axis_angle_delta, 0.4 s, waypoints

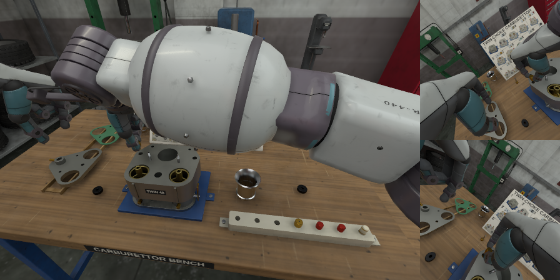R 754 110 990, 5 1 -100, 97 24 5, 2, tips 21 42 153, 24 73 155, 9 56 79. L 702 279 1044, 0 1 -100, -100 2 0, 23, tips 21 -28 154, 23 -88 155, 8 -54 93. Camera 385 -147 1284, 80 14 -59, 16 -99 -1

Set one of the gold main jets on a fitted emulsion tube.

right position: 0.0 0.0 -0.4; rotation: 0.98 -0.18 0.06 0.4; gripper: 0.0; thumb: 0.1 1.1 -0.3; index: 0.1 -1.0 -0.3; middle: 0.0 0.0 0.0
left position: 0.0 0.0 0.0; gripper: 2.3; thumb: 0.0 0.0 0.0; index: 0.0 0.0 0.0; middle: 0.0 0.0 0.0
